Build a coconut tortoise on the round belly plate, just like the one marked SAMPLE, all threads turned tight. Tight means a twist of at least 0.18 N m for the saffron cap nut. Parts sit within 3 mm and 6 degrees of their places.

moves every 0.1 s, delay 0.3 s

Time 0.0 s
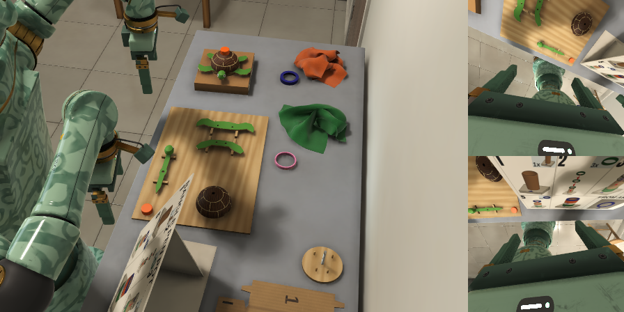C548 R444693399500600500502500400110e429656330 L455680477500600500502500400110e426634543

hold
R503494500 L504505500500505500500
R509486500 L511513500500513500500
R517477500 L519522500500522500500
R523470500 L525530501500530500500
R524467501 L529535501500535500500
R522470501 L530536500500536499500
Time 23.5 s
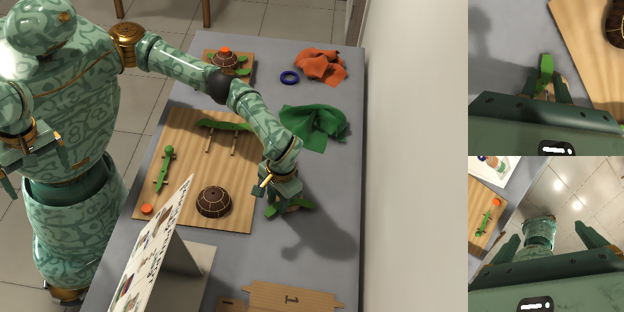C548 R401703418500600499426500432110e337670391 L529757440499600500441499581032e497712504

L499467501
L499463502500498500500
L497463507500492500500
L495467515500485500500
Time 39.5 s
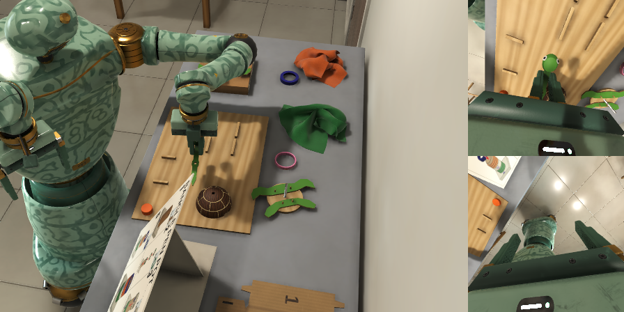C548 R401703418500600499426500432110e337670391 L487738469498600501600502501012e507705535

L555493484500491498500
L553496485500492498500e497495484
L551499485499492498500e496496482
L546505486499493498500e496503479
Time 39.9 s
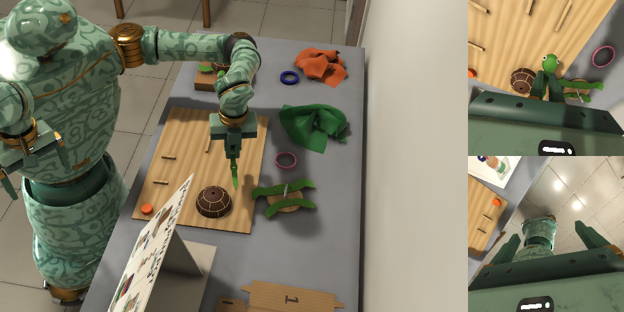C548 R401703418500600499426500432110e337670391 L510735462498600501599502513012e507703531

L538511489499494499500
L524516493500497499500
L511515497
L502509500500499498500
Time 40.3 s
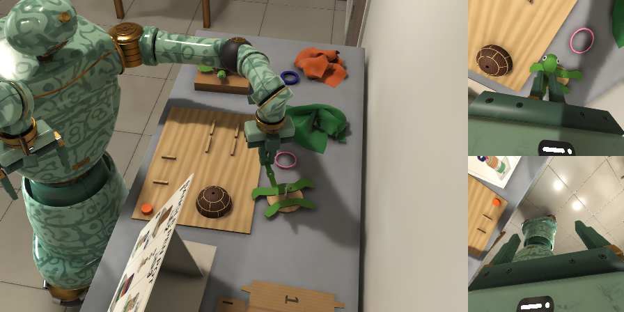C548 R401704418500600499426500432110e337670391 L526737457498600500598502522012e505704523

hold
L500501500
hold
hold
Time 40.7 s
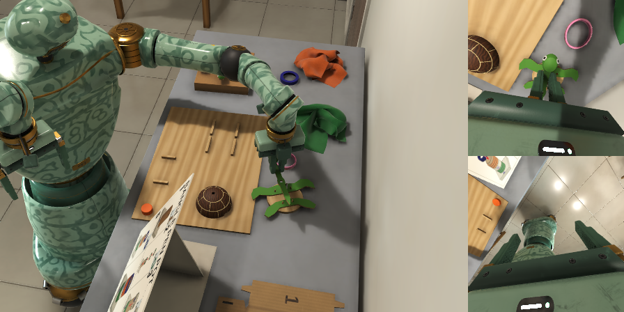C548 R401703418500600499426500432110e337670391 L529741457499600500597500523012e505707522

L499499501
hold
hold
L504500502
L508501503
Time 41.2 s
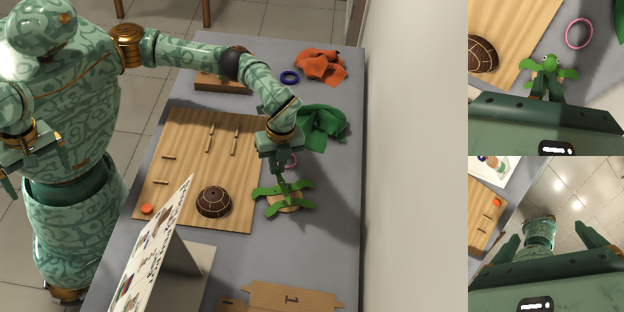C548 R401703418500600499426500432110e337670391 L529741457500600500597500523012e505707522

L508501503
L506501502
L503503501
L501506501
